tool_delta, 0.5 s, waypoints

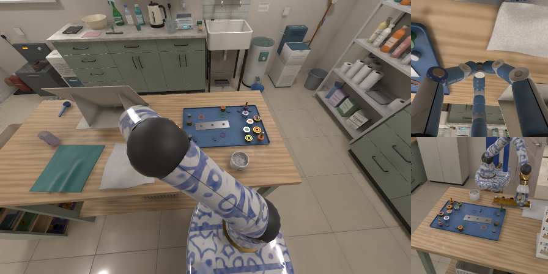R -236 613 436, -3 95 30, -94 -14 32, 10, tips 0 -12 146, 11 7 146, -12 7 146. Base. Head -4 54. Camera 1587, 0 81 59, 100 0 0

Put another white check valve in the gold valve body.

R605507470503499510490t500515492i481489488m518490488 B500500500
